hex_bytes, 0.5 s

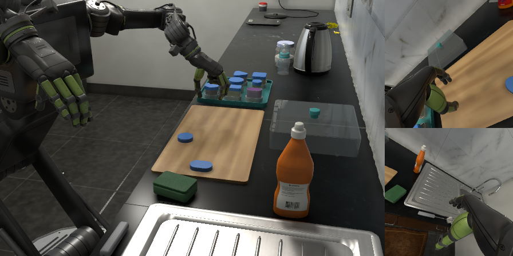R -246 312 736, 0 100 0, 87 0 -50, 96, tips 15 -12 123, 21 106 124, 4 106 125, -13 107 122, -28 104 102. L 51 501 1297, 3 100 2, -97 2 24, 53, tips 15 -13 125, 24 -81 125, 6 -81 125, -10 -40 66, -22 -39 60. Base. Camera 602, -1 43 90, 100 1 0

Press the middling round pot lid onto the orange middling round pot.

7F6802804800800800000800800800800800800800800800800800800800800800D7F9BD8EE7D583C7F570A800800800800800800800800800800800800800800800800800800
